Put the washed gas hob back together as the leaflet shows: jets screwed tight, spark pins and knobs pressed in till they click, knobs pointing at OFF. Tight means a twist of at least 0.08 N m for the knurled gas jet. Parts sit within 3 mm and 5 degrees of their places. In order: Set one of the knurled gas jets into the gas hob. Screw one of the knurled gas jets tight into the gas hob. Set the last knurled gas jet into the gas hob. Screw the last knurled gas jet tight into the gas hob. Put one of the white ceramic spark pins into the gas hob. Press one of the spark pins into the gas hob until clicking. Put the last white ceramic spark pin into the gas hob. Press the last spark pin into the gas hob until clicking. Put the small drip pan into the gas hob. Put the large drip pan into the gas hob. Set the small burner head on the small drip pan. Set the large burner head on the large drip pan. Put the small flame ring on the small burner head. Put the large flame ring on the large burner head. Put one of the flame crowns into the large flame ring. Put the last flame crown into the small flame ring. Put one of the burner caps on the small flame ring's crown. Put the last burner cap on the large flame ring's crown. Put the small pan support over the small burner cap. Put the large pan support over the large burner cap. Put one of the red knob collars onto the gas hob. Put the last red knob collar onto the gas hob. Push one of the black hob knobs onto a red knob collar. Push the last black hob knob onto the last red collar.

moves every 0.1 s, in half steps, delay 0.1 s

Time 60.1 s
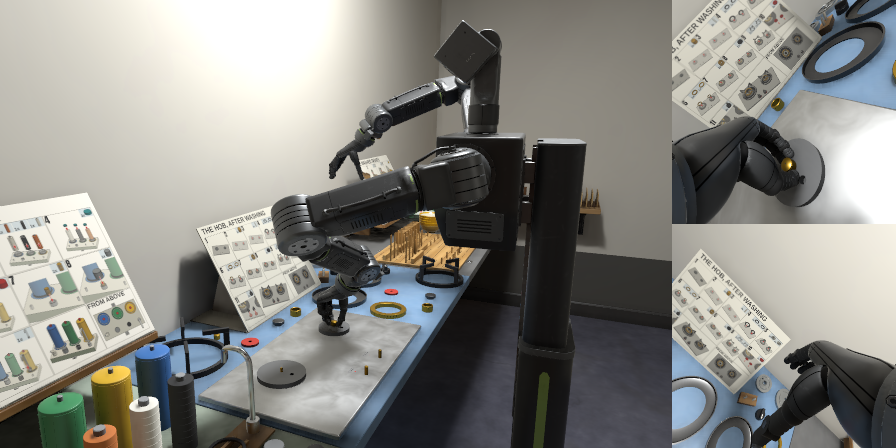C513 R510545641500600500407500536081t513490603i518589604m503589605r489590602l476588586e604478640 L501628555499600500576500435014t513475604i520448605m505448605r492466555l482467550e485549481

Lt500497500i500505500m500501500
L502500499500516500500t500499500i500502500m500502499
L502500499500558500500t501492497i499504498m499505497r500500499l501500499
L501500498500598500500t501487495i498506497m499508496r500500497l501500498e491450464
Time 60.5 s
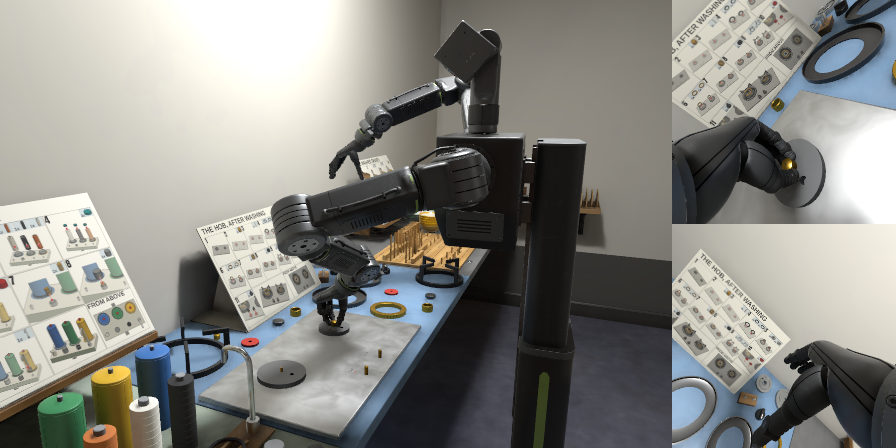C513 R510545641500600500407500536081t513490603i518589604m503589605r489590602l476588586e604478640 L501628555499600500572500431010t513473605i520452606m506450606r492466555l482467550e485547480

L501498496500624500500t501486495e487422488
L501498496500632500500t500485495i499506498m500508497l500500498
L501498498500632500500t500484494i499507497r500500498l500500498
L500496500500628500500t500483494m500509496r500500498
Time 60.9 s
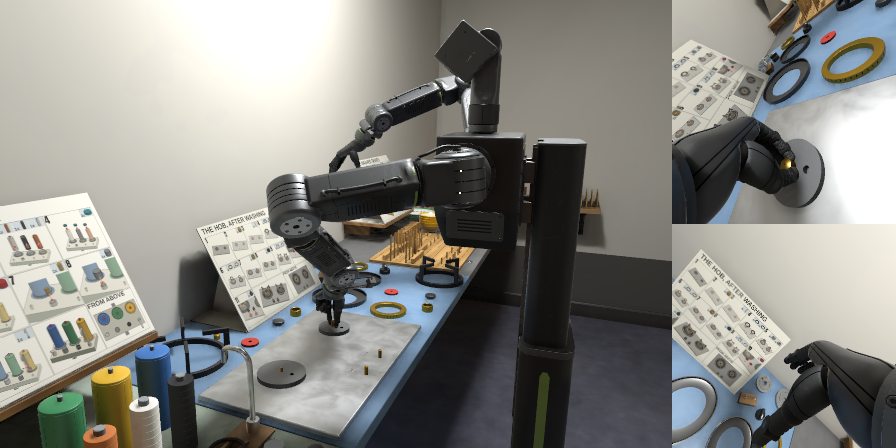C513 R510545640500600500407500536081t513490603i518589604m503589605r489590602l476588586e604477640 L501628555499600500506500400007t514472604i520453605m505451605r492466552l482467547e482532482

L500496500500618500500r500500498l500500498e503442588
L501498498498610499500r500500498
L501498496496612501500t498481493m500505497r500500498l500499498e507506558
Re498502501 L501498498496620501500e506534545
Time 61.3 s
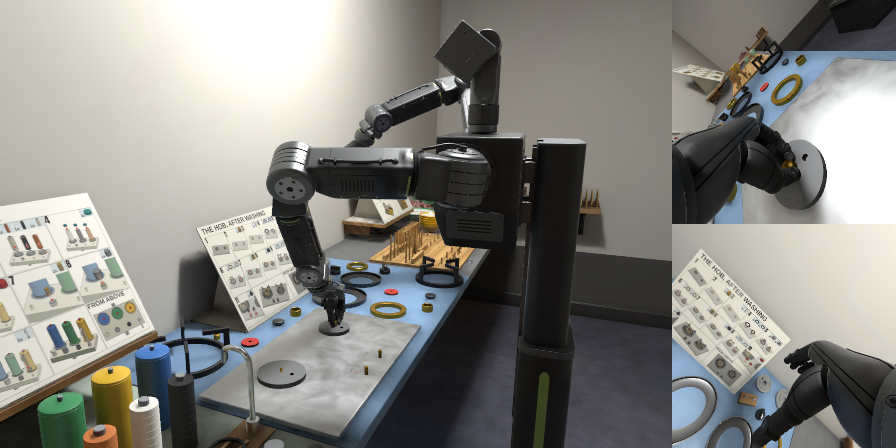C513 R510545641500600500407500536081t513490603i518589604m503589605r489590602l476588586e604477640 L501628555499600502445501416007t515473604i520454604m505453604r492466550l482467546e483525493

L501498498498628501500e508558539
L501500498498630501500t497482493i499506498m500506497r499499499l500499498e511576534
L500500500498598501500
L500498500498554501500
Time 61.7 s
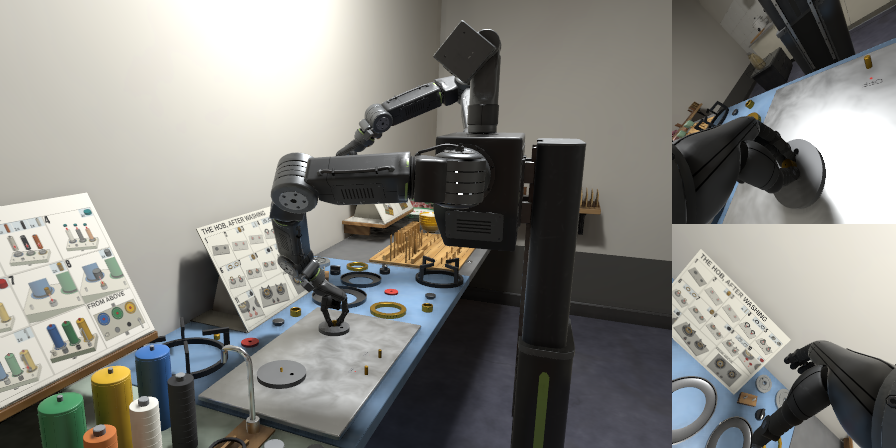C513 R510545641500600500407500536081t513490603i518589604m503589605r489590602l476588586e604478640 L501628554500600501401500487007t515472604i520453605m505452605r492466548l482465543e485535501

Le504514507
Lt496483493m499508497r500499499
hold
hold
